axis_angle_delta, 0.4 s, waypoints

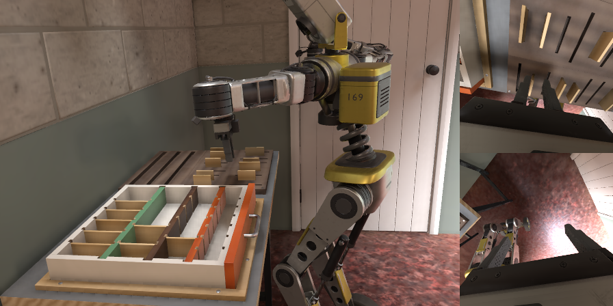R 270 -395 210, 0 0 -100, 0 -100 0, 110. L 267 263 78, -10 -4 -99, 43 -90 0, 26. Base. Camera -431 1212 455, 57 -77 -30, -82 -58 -6

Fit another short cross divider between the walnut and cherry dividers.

right position: 0.0 0.0 0.0
left position: -0.6 -9.1 -2.2; rotation: -0.60 0.79 0.11 1.7
base: 0.0 0.0 0.0
